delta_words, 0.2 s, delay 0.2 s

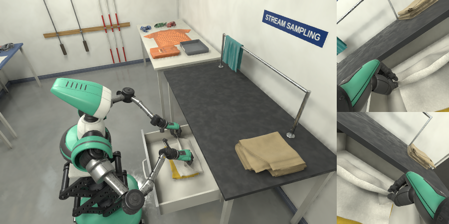R 46 1083 855, 17 97 15, 95 -20 24, 0, tips 15 37 125, 22 51 126, 5 53 124, -12 47 122, -27 49 109. L -6 1082 1072, 22 97 -5, -95 20 -23, 0, tips 15 -36 124, 22 -51 126, 3 -49 123, -12 -47 122, -28 -49 109. Base. Camera 1830, -4 62 78, 100 7 0

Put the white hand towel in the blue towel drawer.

R left 8 down 6 near 2 tipleft 1t506542476i497475488m500491495l500500500 L left 8 down 6 near 2 tipaway 0t506458476i497525487m502508496r500500500l500499500
